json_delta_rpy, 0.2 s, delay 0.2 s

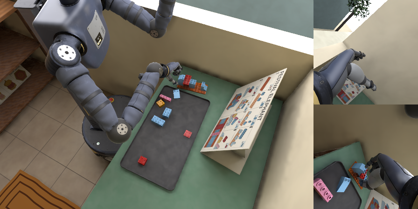R 475 -6 876, 53 -1 -85, 2 100 1, 27, tips 15 17 124, 15 75 125, 7 44 74, -10 40 66, -22 39 60. L 600 9 1360, 30 -95 -1, -95 -30 5, 96, tips 15 12 123, 21 -106 124, 4 -106 125, -13 -107 122, -28 -104 102. Camera 520 -726 1785, -12 51 -85, 99 14 -5

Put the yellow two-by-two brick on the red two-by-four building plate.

{"right": {"position": {"x": -13.9, "y": -21.5, "z": -2.2}, "rotation": {"roll": 0.0, "pitch": 0.1, "yaw": 8.4}}}
